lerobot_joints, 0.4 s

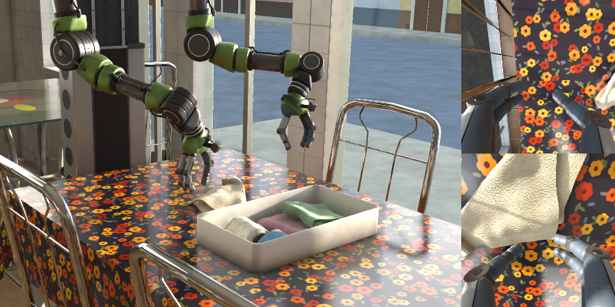R joints -29 4 72 42 -73 88, 396 37 834, 0 1 -100, 34 -94 -1, 49, tips 0 -34 145, 12 32 147, -12 32 147. L joints 43 -2 89 34 -110 47, 378 400 892, 14 0 -99, -4 -100 0, 46, tips 0 32 145, 12 -31 147, -12 -31 147. Torso joints 804. Base. Camera 1882 -880 1391, -79 55 -26, 57 82 2
{"right_j1.pos": -29.1, "right_j2.pos": 4.0, "right_j3.pos": 72.3, "right_j4.pos": 41.8, "right_j5.pos": -73.3, "right_j6.pos": 87.8, "right_grip.pos": 39, "right_thumb_x.pos": 0.0, "right_thumb_y.pos": -33.5, "right_thumb_z.pos": 145.4, "right_index_x.pos": 11.5, "right_index_y.pos": 32.2, "right_index_z.pos": 146.6, "right_middle_x.pos": -11.5, "right_middle_y.pos": 32.1, "right_middle_z.pos": 146.7, "left_j1.pos": 42.9, "left_j2.pos": -1.6, "left_j3.pos": 88.6, "left_j4.pos": 33.9, "left_j5.pos": -109.7, "left_j6.pos": 47.1, "left_grip.pos": 36, "left_thumb_x.pos": 0.0, "left_thumb_y.pos": 32.0, "left_thumb_z.pos": 145.4, "left_index_x.pos": 11.5, "left_index_y.pos": -30.9, "left_index_z.pos": 146.7, "left_middle_x.pos": -11.5, "left_middle_y.pos": -30.9, "left_middle_z.pos": 146.6, "t1.pos": 804.3, "forward.pos": 0.0, "left.pos": 0.0, "turn_left.pos": 0.0}

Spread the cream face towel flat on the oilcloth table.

{"right_j1.pos": -29.2, "right_j2.pos": 5.8, "right_j3.pos": 66.9, "right_j4.pos": 42.1, "right_j5.pos": -70.9, "right_j6.pos": 85.7, "right_grip.pos": 39, "right_thumb_x.pos": 0.0, "right_thumb_y.pos": -33.8, "right_thumb_z.pos": 145.4, "right_index_x.pos": 11.5, "right_index_y.pos": 32.2, "right_index_z.pos": 146.7, "right_middle_x.pos": -11.5, "right_middle_y.pos": 32.0, "right_middle_z.pos": 146.7, "left_j1.pos": 42.9, "left_j2.pos": -1.6, "left_j3.pos": 88.6, "left_j4.pos": 33.9, "left_j5.pos": -109.7, "left_j6.pos": 47.1, "left_grip.pos": 37, "left_thumb_x.pos": 0.0, "left_thumb_y.pos": 32.0, "left_thumb_z.pos": 145.3, "left_index_x.pos": 11.5, "left_index_y.pos": -30.9, "left_index_z.pos": 146.8, "left_middle_x.pos": -11.5, "left_middle_y.pos": -31.5, "left_middle_z.pos": 146.8, "t1.pos": 804.3, "forward.pos": 0.1, "left.pos": 0.0, "turn_left.pos": 0.0}
